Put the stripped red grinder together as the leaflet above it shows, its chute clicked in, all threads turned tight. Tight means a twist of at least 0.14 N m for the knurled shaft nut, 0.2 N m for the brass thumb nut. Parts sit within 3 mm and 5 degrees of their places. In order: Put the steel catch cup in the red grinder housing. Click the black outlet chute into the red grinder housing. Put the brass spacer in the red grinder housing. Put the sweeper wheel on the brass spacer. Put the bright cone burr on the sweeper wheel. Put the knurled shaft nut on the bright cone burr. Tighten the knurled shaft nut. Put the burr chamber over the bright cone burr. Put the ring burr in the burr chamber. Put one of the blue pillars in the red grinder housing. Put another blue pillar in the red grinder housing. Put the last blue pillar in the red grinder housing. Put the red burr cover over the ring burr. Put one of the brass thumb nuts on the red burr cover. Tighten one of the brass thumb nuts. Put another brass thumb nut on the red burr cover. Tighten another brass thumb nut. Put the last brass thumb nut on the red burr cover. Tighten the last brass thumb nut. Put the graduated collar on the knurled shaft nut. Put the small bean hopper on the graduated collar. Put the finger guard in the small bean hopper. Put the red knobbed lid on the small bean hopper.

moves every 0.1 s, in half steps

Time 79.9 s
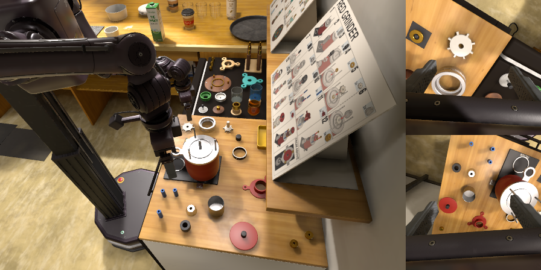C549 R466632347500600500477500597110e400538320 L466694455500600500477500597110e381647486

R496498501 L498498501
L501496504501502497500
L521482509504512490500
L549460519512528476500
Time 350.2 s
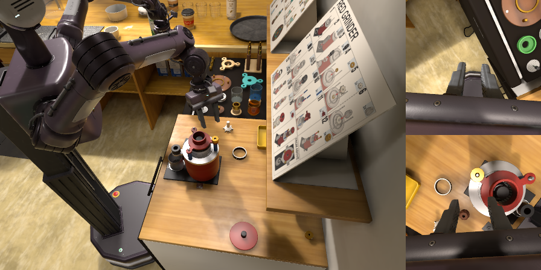C549 R494658400516595473415500448043e443566358 L448668534512599512572499431023e367588536

R509514537478446483500
R510516541481446480500
R517518543484446476500
R522520545486446476500
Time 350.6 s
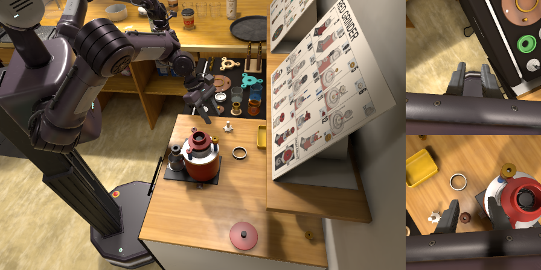C549 R497662409542586471443500418043e442565369 L447668534512599512572499431023e367588536

R530524542488446475500
R541528537490446474500e527530508
R559536528494450474500e554554478
R577546514497456477500e566572454
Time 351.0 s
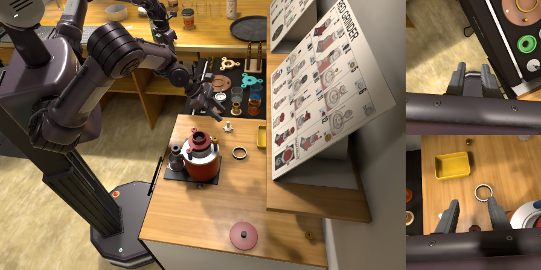C549 R506668418566574486480500402043e447571371 L447668534512599512572499431023e367587536

R588550494498468486500e562580440
R594548475500482494500e555586434
R594544466501492497500e545588436
R592544461e535588443
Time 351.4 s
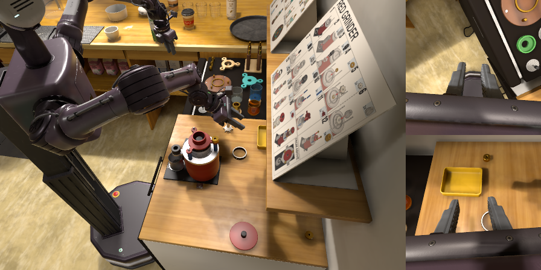C549 R526679416572569497496500400043e459588358 L448668534512599512572499431023e367587536

R592546461502498499500e526588453
R592546461502496499500e521588461
R593546458e515576479
R592546456502498499500
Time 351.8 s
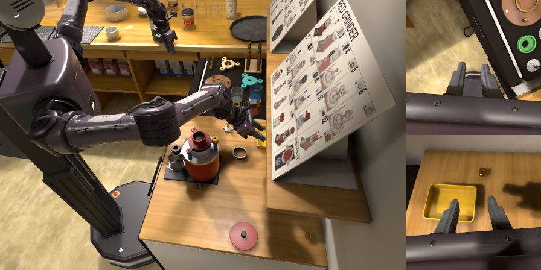C549 R546689408572569499498500400043e463606350 L447668534512599512572499431023e366588537

R586544463501496502500
R576540469e509558522
R557540477502498499500
R540542482
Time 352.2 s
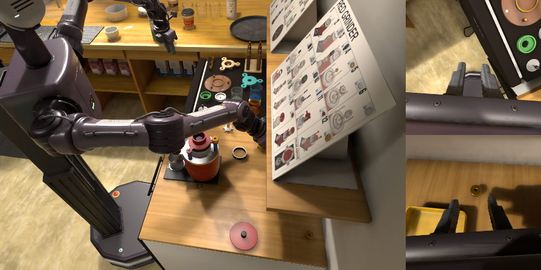C549 R563699403572570500501500400043e465616354 L448668534512599512572499431023e366588537

R525532488
R512522493
R505510496
hold
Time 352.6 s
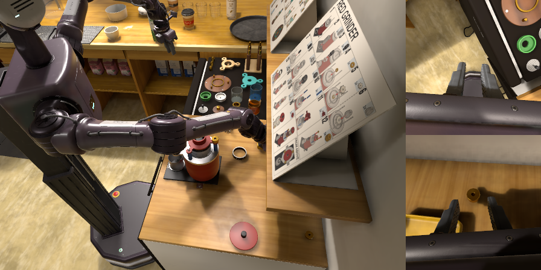C549 R567705402572569501501500400043e465621357 L448668534512599512572499431023e366588537

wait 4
R499498496
hold
hold
hold
